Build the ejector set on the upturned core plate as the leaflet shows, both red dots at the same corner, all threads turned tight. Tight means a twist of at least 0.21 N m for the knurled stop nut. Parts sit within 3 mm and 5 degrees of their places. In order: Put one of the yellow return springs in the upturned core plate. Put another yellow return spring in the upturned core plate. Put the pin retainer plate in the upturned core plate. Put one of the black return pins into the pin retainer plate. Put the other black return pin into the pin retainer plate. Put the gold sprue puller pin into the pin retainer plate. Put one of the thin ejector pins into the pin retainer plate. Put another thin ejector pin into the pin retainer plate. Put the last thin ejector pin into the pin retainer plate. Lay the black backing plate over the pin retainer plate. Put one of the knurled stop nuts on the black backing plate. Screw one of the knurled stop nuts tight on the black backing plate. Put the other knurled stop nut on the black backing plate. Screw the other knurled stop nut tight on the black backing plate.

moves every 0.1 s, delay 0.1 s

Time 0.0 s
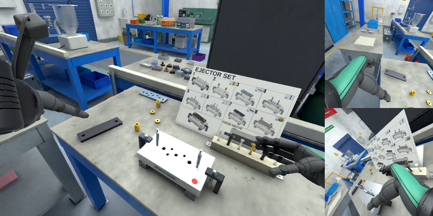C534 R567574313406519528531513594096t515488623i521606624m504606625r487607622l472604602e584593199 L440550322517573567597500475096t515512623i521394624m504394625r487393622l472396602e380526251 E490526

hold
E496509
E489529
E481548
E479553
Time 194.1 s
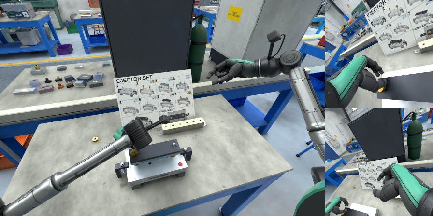C540 R547565373417554486484500599016t515525624i515568625m506544574r490540566l478539560e594580281 L470621338499600504549504413013t524472625i524444626m506444625r490460566l479461560e412582263 E485539

L495501498499549502500t491494500m500505500e458480486
L495501498499552502500t490497501e461478487
L498501497499552502500t494500501e469477491
L500501497500551502500t497499501
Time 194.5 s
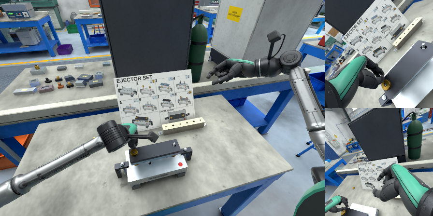C540 R547565373417555486484500599016t515525624i515568625m506544574r490540566l478539560e595580281 L470621338499600504480503402000t517460624i524448626m506449625r490460566l479461560e398573259 E485539

L501499498500549501500
L501499499499547500500t500496499i499503499m500503499l500500499e492475510
L500499500499546500500t501489496i498506498m499506497r500500498l501499498
L499499501500547501500t501483493i497511496m499509495r500500497l501500497
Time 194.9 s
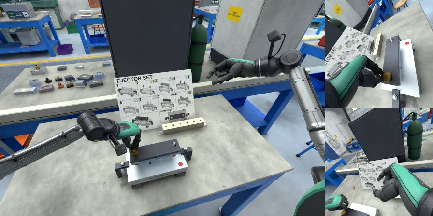C540 R547565373417555486484500599016t515525624i515568625m506544574r490540566l478539560e594580281 L470621338498600504421501439000t516459624i524449626m507450625r490460566l479461559e394564263 E485539

L500499500500547501500i498509496m499507496r500500497l501500497
L501498499500533500500r500500497
Lt501486494r500500497l500500498
Lr500500497l500500498
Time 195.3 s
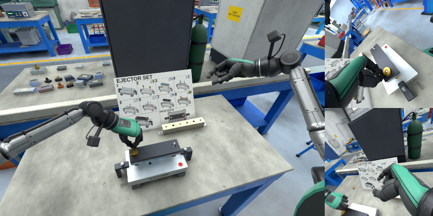C540 R547565373417555486484500599016t515525624i515568625m506544574r490540566l478539560e594580280 L470621338499600505401500490000t515457623i524451625m506451624r490460562l479461556e400564267 E485539

Li497506497r500500497l500499498
L500499497l500500498
L500494497t501493497i499501499m500501498r500499500l501500500
L500487498t500509500i502488501m500487501r500500502l500501503
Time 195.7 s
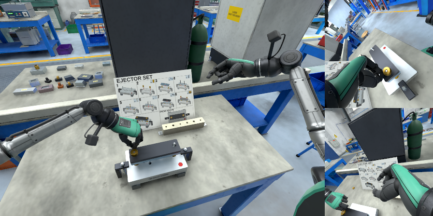C540 R547565373417555486484500599016t515525624i515568625m506544574r490540566l478539560e595580281 L470621338499600505401500490000t515457623i523451625m506451624r491460559l479460553e399563268 E485539

L501486497500492500500t499523501i501477501m500481501r499499505
L501488496500481500500t499524502i501478501m500478502
L500494496499474499500t500516501i499485500m500485501r500499503l500500502
L500498497500471499500r500500502
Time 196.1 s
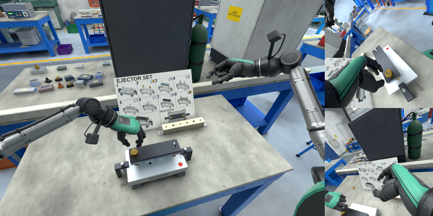C540 R547565373417555486484500599016t515525624i515568625m506544574r490540566l478539560e594580281 L470616337499600504404500472033t514478625i525428626m506430626r490459563l479461556e395562265 E485539

L500500497500470500500i499499500m500498500r500500502l500500502e489495491
L501500497500470500500m500500499
L502499497500470499500r500500501l501500502
L501500497500470499500
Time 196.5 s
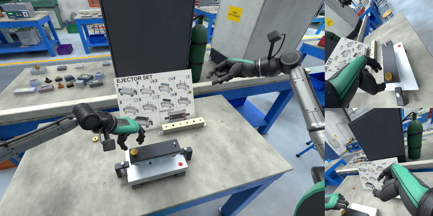C540 R547565373417555486484500599016t515525624i515568625m506544574r490540566l478539560e594580281 L471616335498600503429501429040t515481624i523426626m506426625r490459566l479461559e391561261 E485539

L501500497500470499500
L501500497500470499500
L501500497500470499500
L501500497499470500500
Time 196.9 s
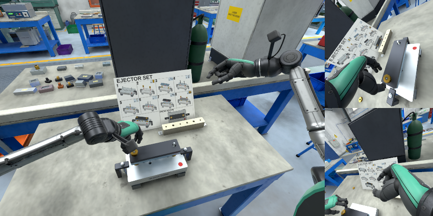C540 R547565373417555486484500599016t515525624i515568625m506544574r490540566l478539560e595580281 L471616334499600502461501408040t515481624i523426626m506426625r490460566l479461560e393566260 E485539

L501500497499470500500
L501500497500470500500
L501501496499470500500e519510510
L501501496499470500500e521509512
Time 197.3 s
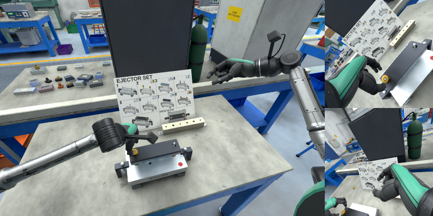C540 R547565373417555486484500599016t515525624i515568625m506544574r490540566l478539560e594580281 L471616333500600501505501400040t515481624i523426626m506426625r490460566l479461560e400571263 E485539

L500501496499471500500e522510511
L500501497499472500500e523510510
L501500498499480501500
L501501498499491501500
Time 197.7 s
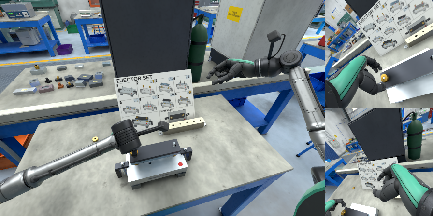C540 R547565373417555486484500599016t515525624i515568625m506544574r490540566l478539560e594580281 L472616332500600500545500411040t515481624i523426626m506426625r490460566l479461560e409575267 E485539

L500501499
hold
hold
L500500500500500500500
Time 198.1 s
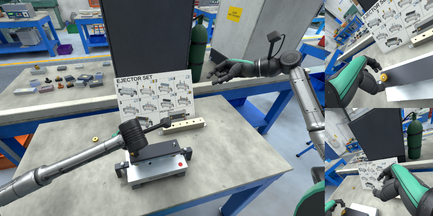C540 R547565373417555486484500599016t515525624i515568625m506544574r490540566l478539560e594580281 L472616331500600500549500413040t515481624i523426626m506426625r490460566l479461560e410576267 E485539

hold
hold
L500505501t500498500i500502500m500501500
L500511502t501496500i500503500
L500513501t501492499i500505499m500503500r500500498l500499498
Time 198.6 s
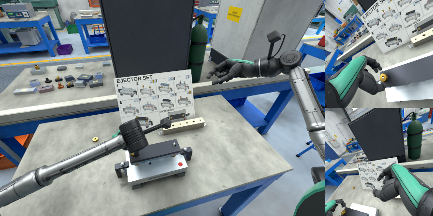C540 R547565373417555486484500599016t515525624i515568625m506544574r490540566l478539560e594580281 L472619332500600500549500413037t515479624i523428626m506426625r490460566l479461560e410576267 E485539

L500511500t500499500i500500499m500501501r500501500l500499500
L500506499i500499500m500501500r500500501
L500502500t499503500r500500501l500500501
hold
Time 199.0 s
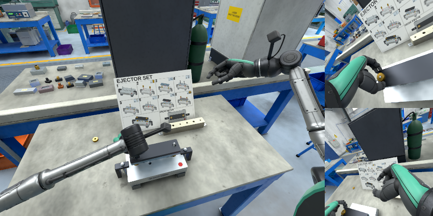C540 R547565373417555486484500599016t515525624i515568625m506544574r490540566l478539560e594580281 L472622332500600500549500413035t515479624i523428625m506428625r490460566l479460560e410577266 E485539

hold
L500500500500501500500t500497500i500503500m500502500
L500500500500503500500t500495500i500505500m500504500
Li500505500m500504500
Lt500499500i500505500m500505500
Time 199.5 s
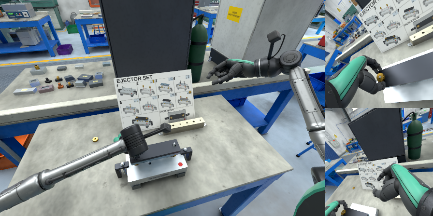C540 R547565373417555486484500599016t515525624i515568625m506544574r490540566l478539560e594580281 L472622332500600500547500412030t515476624i523432626m506431625r490460566l479461560e410577266 E485539

Lt500501500i500505500m500504500
Li500506500m500504500
L500500500500501500500i500506500m500505500
L500500500500504500500i500506500
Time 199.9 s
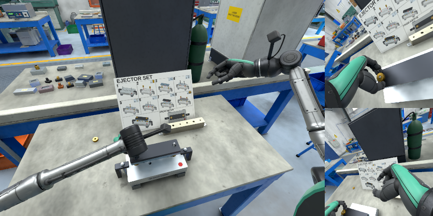C540 R547565373417555486484500599016t515525624i515568625m506544574r490540566l478539560e594580281 L472622332500600500547500412025t515477624i524438626m506436625r490460566l479461560e410577266 E485539

L500500499500515500500i500501499m500505500
L501500499500528500500t500496500i500503499m500501500e477489492
L501500499499541499500t501489498i499506498m500503498r500500498l500500498
L502499499499549499500t501483496i498510497m500505497r500500497
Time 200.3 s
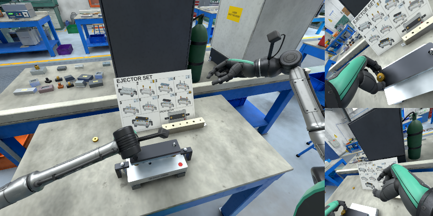C540 R547565373417555486484500599016t515525624i515568625m506544574r490540566l478539560e594580281 L472622332499600500519500402022t515477625i524439626m506439626r490460566l479461560e401573263 E485539

L501499498500550499500t501482495i498510496m500507496r500500497l501500497e472478489
L501500498500547499500i498512497m500508497r500500497
L501500499500542499500i498512496r500500497l501499498
L501500499499538499500t500484496i498511497r500500497l500500498
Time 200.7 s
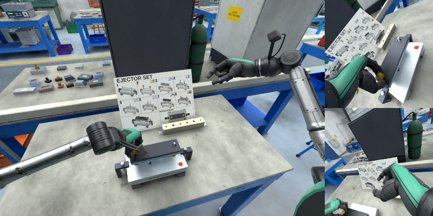C540 R547565373417555486484500599016t515525624i515568625m506544574r490540566l478539560e595580281 L473621332499600500450499413020t516474624i524440626m506439625r490460562l479460556e392564260 E485539

L500500498499535499500t500483496i498511496r500500497l500500498
L500499498500533499500
L500499499500534499500r500499497l500499498
L500499499499535499500
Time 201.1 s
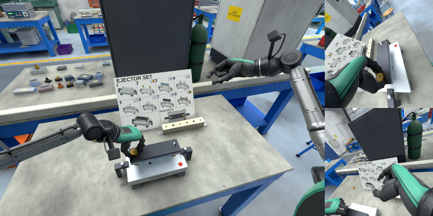C540 R547565373417555486484500599016t515525624i515568625m506544574r490540566l478539560e594580281 L473621332499600500414499449020t515474624i524440626m506439625r490460559l479460554e393561263 E485539

L500499499499538499500
L500499499500543500500r500499499l500499498
L500499499500548500500e530498526
L500499499500551500500
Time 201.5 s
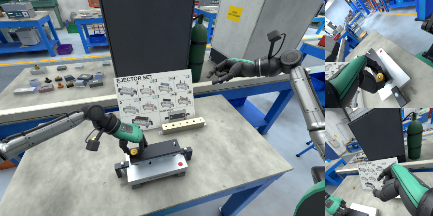C540 R547565373417555486484500599016t515525624i515568625m506544574r490540566l478539560e595580281 L473622331500600500400500507020t515475624i524440626m506439625r490459557l478459552e403561272 E485539

L499499499500553499500r499499499
L499499500500555500500
L499499500500555500500e552486526
L499498500500555501500
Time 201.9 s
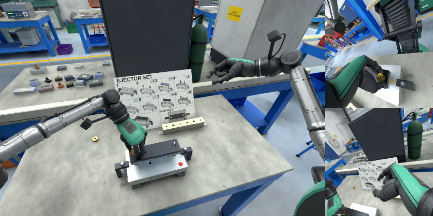C540 R547565373417555486484500599016t515525624i515568625m506544574r490540566l478539560e595580281 L473622331501600500436501576020t515475624i524440626m506440625r490458556l478458551e422558283 E485539

L499499501501555501500
L499499501500551501500
L499498501500532501500
hold
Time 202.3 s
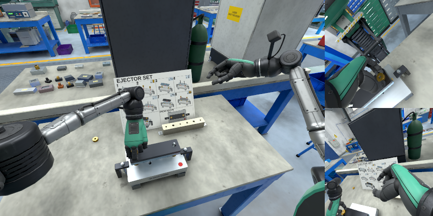C540 R547565373417555486484500599016t515525624i515568625m506544574r490540566l478539560e594580281 L472622331501600499505501600020t516474625i524440626m506440625r490458556l478458551e437555287 E485539

L500498500501502501500
hold
hold
Lt499488497i499509497m500506497r500499500
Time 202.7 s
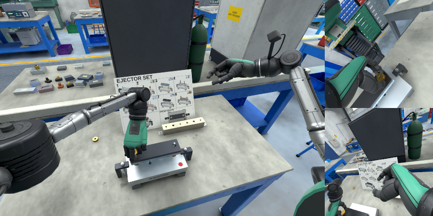C540 R547565373417555486484500599016t515525624i515568625m506544574r490540566l478539560e595580281 L472622330500600499510501600020t516474624i524440626m506439625r490458556l478458551e438555287 E485539

hold
L500498501500499500500t499494499i499504499m500503499
L500498501500497500500t501500500i499500500m500501500r500501500
L500498500500493500500t500501500i499499500m499500500
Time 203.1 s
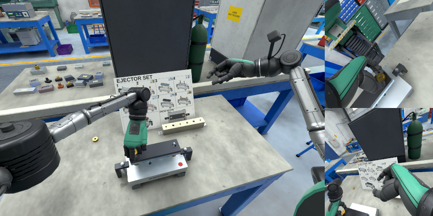C540 R547565373417555486484500599016t515525624i515568625m506544574r490540566l478539560e594580281 L472622331500600499508501600021t515475625i525439626m506438626r490457556l478458551e438555287 E485539

L500499500500487500500t500502500i499499500m500499500
L501500500500475500500i500499499m500498499e485501498
L501500500501459500500t500503500i500498499m500498499
L501500500501448500500t500506500i500489499m500491499r500500503l500501503
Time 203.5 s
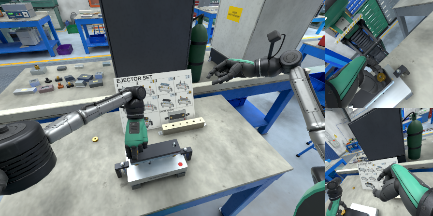C540 R547565373417555486484500599016t515525624i515568625m506544574r490540566l478539560e594580281 L472621331500600500479500598025t515477625i524437626m506436626r490458556l478458551e430556286 E485539

L500500500500444500500t500504500i500488499r500501504
L500500500500444500500t500501500i500493500m500494500r500501507l501502506e448510476
L500500500500444500500t500498500i500499500
L500500499500446499500r500501504l500500503
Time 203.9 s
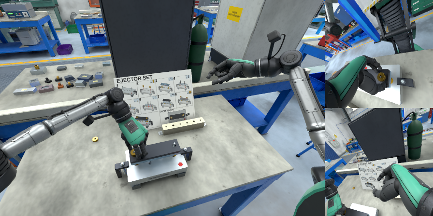C540 R547565373417555486484500599016t515525624i515568625m506544574r490540566l478539560e595580281 L473621331498600500414499551039t515481625i524426625m506428625r490459562l478460556e409560276 E485539

L500500500501448499500i500501500r500500502l500500502e459502469
L500500500501452499500r500500502
L500500500501456499500
L500501499500460500500l501500501
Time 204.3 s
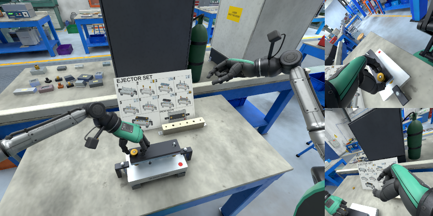C540 R547565373417555486484500599016t515525624i515568625m506544574r490540566l478539560e594580281 L473621332499600499402499479037t515479625i524427625m506428625r490460565l478461559e395560266 E485539

L500501499500464500500
L500501500501465500500
L500500500501464500500
L500500500500462500500
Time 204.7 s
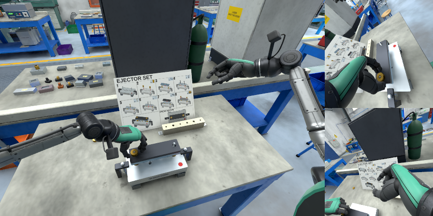C540 R547565373417555486484500599016t515525624i515568625m506544574r490540566l478539560e594580281 L472622332499600499427499431037t515479625i524427625m506428625r490460566l479461559e391561261 E485539

L500500501500459500500
L500499501501454501500
L499499500501449501500e523520510
L499500500500446501500
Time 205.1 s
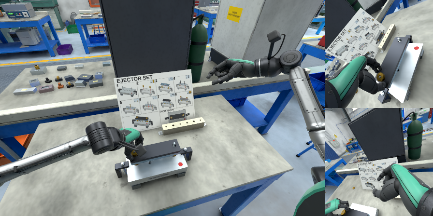C540 R547565373417555486484500599016t515525624i515568625m506544574r490540566l478539560e595580281 L472621332500600499483499401037t515479625i524427625m506428625r490460566l479461559e397568262 E485539

L499500500500445501500
L500500500500457501500
L500500499500478502500
hold
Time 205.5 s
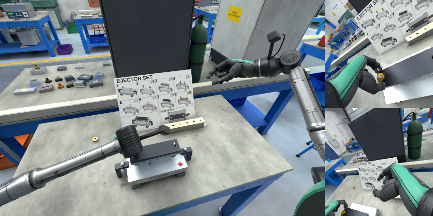C540 R547565373417555486484500599016t515525624i515568625m506544574r490540566l478539560e594580281 L472621332501600500549500413037t515479625i524427625m506428625r490460566l479461559e409575267 E485539

hold
hold
hold
L500500498499502500500t500496500i500503500m500502500e497497501
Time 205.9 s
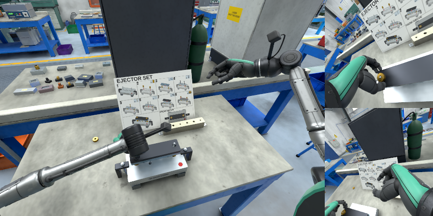C540 R547565373417555486484500599016t515525624i515568625m506544574r490540566l478539560e595580281 L472621332500600500550500414037t515479625i524427625m506428625r490460566l479461559e410576268 E485539

L500500497500503500500t500494500i500505500m500505500e495496500
Lt500494500i500505500
Lt500495500i500505500m500505500
Lt500495500i500505500m500505500
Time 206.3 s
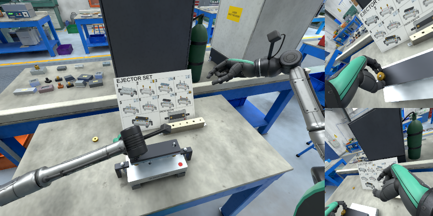C540 R547565373417555486484500599016t515525624i515568625m506544574r490540566l478539560e594580281 L472621331500600500548500412026t515474625i524432625m506432625r490460566l479461559e409574268 E485539

Lt500500499i500505500m500505500
L500500500499501500500i499500500m500505500
L500500500499504500500t500494498i499502499m500501499
L500500499500515500500t501487497i499505498m500503498r500500498l500500499
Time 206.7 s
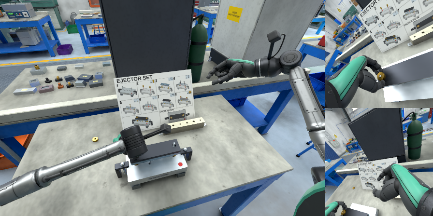C540 R547565373417555486484500599016t515525624i515568625m506544574r490540566l478539560e594580281 L472621331500600499547500412023t515474624i524434626m506437626r490460566l479461559e408574267 E485539

L500500499500528499500t501482496i499508498m500505498r500500497l500500497
L501500500500541499500t501486496i499507498m500505498
L501500500500550499500t500485496i499508498m500506498r500500497l501500497e468479486
L501500499500551499500t501484496i499509498r500500497
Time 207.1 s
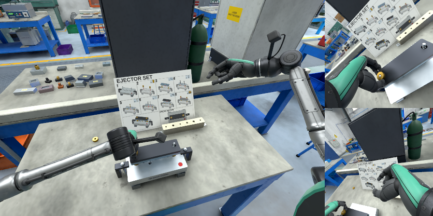C540 R547565373417555486484500599016t515525624i515568625m506544574r490540566l478539560e594580281 L472622331499600499501499400020t516471624i524435625m506436625r490460563l479461557e397568263 E485539

L502500499500547499500t501483495m500507497l501499498
L502500499499542499500m500508497r500500497l500500498
L502500498499537499500l500500498
L503500498500534499500
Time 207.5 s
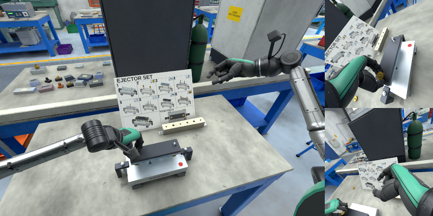C540 R547565373417555486484500599016t515525624i515568625m506544574r490540566l478539560e595580281 L472621331499600499439499421019t515470624i524435625m506436625r490460560l479460554e391560261 E485539

L503500498500533499500r500499498l500499498
L503499497500534499500
L503499497499535499500
L503499497499539499500r499499499l500499499
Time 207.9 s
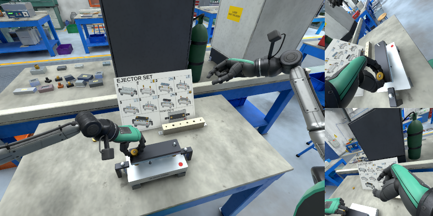C540 R547565373417555486484500599016t515525624i515568625m506544574r490540566l478539560e595580281 L472621331499600500408500460019t514471624i524436625m506436625r490459557l479459552e393559264 E485539

L503499497499543500500e523502520
L502499496499548500500
L502499496499552500500t504482495r500499499
L502499496499555500500
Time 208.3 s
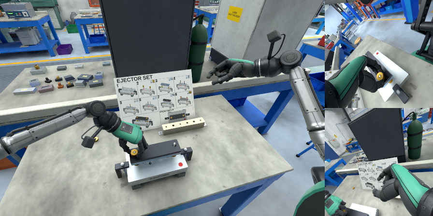C540 R547565373417555486484500599016t515525624i515568625m506544574r490540566l478539560e595580280 L472622331500600500403500524020t514471624i524437625m506437625r490458557l478458551e406560274 E485539

L501499495499556500500e549492530
L500499495499556501500e550488526
L500499496499556501500e551489521
L499499496499556501500e548490515
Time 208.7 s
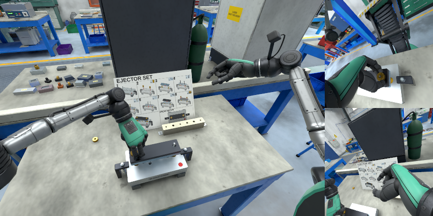C540 R547565373417555486484500599016t515525624i515568625m506544574r490540566l478539560e594580280 L472622331501600501451500587020t515472625i524437625m506438625r490458556l478458551e426556284 E485539

L499499496499552502500e539490510
L499498496499533502500e522494505
Li499506498m500504498r500499500
hold
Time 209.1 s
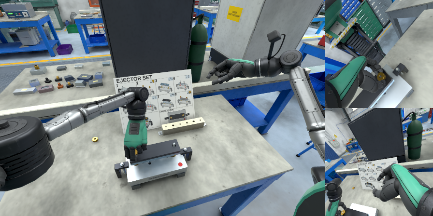C540 R547565373417555486484500599016t515525624i515568625m506544574r490540566l478539560e594580280 L472622330501600500509500600020t517473625i524437625m506439624r490458556l478458551e436553287 E485539

L498499496499501501500
Lt499481494
hold
Lt499485496i499504499m500503499
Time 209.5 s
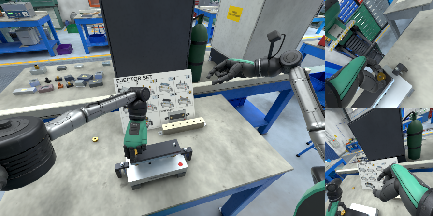C540 R547565373417555486484500599016t515525624i515568625m506544574r490540566l478539560e594580280 L472622330501600500510500600020t516473625i524438625m506439624r490457556l478458551e436553287 E485539

L499499497499498502500t500495499i500501500m500501500
L499499497500495502500t501500500i500499500m500499500
L499499497500489501500t501501500i500499500m500499500
L499499497499482501500t501501500i500498500m500498500
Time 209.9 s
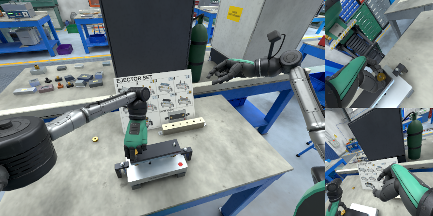C540 R547565373417555486484500599016t515525624i515568625m506544574r490540566l478539560e594580281 L472621330500600500505500600023t516476625i524437625m506438624r490457556l478458551e435554287 E485539

L499500498500467501500t501500500i500497500m500497500
L499500499500452501500t501503499i500494500m500493500r500501501l500501501e461509489
L498500499500445501500i500493500m500492500r500500503
L499500499500444500500t499502499r500502505l501502505
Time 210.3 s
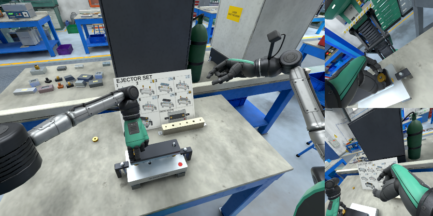C540 R547565373417555486484500599016t515525624i515568625m506544574r490540566l478539560e594580281 L472622330500600500452500587031t516479625i524432625m506433624r490458557l478459551e421557283 E485539

L500499499500444500500t499500500m500497501r500501503l501501504e449508473
L500499500499445500500t499499500r500503504
L500499500500447500500r500502504l500500502
L500500500500449500500e463498472
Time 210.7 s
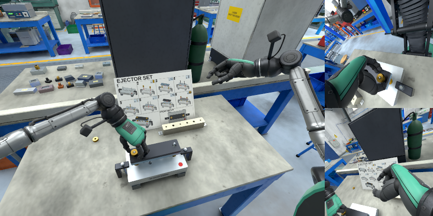C540 R547565373417555486484500599016t515525624i515568625m506544574r490540566l478539560e595580281 L473622331499600500403499525036t516480624i524428625m506428625r490460562l479460556e402560272 E485539

L500500499500454499500r500500502l500500502
L499500500500458499500l500500502
L499500500500462500500r500499501
L500500500501464500500r500499501l500500501
